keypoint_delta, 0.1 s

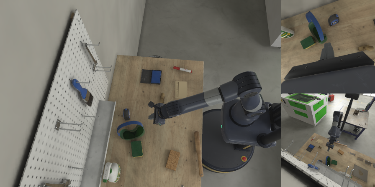R -21 1200 372, -52 85 8, 11 -3 99, 0. Camera 2298, -6 91 40, 100 7 0

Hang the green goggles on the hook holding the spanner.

R500507484485498479502490557
